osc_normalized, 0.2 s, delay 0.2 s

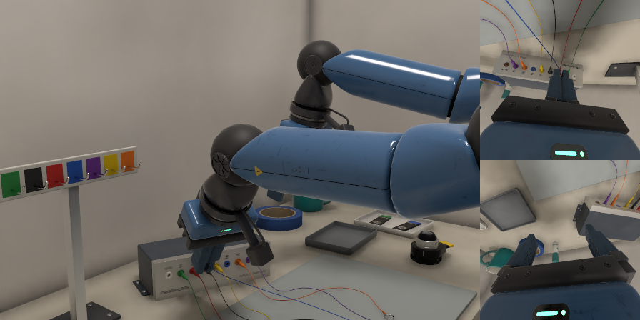R 612 -131 941, 22 -3 -97, 11 99 -1, 94. L 635 96 870, 51 -26 -82, 44 90 0, 5. Camera 158 650 1168, 58 -79 -19, -81 -59 0

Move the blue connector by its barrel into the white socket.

[0.013, 0.037, -0.044, -0.008, -0.049, -0.025, -1.00, 0.041, 0.059, -0.064, 0.004, -0.007, -0.003, 1.00]
